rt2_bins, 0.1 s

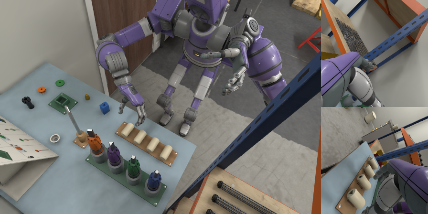R 586 -81 91, 50 4 -87, 0 100 5, 78, tips 15 0 124, 21 93 126, 4 94 125, -12 94 122. L 491 149 407, 82 -56 -9, -55 -83 9, 96, tips 15 12 123, 21 -106 124, 4 -106 125, -13 -107 122. Camera 934 168 801, -53 -19 -83, -48 87 10

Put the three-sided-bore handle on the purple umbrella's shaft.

0 132 128 125 131 134 129 103 128 132 128 128 125 128 128 125 128 128 125 128 127 130 129 128 128 128 0 128 128 128 128 128 128 128 128 128 128 128 128
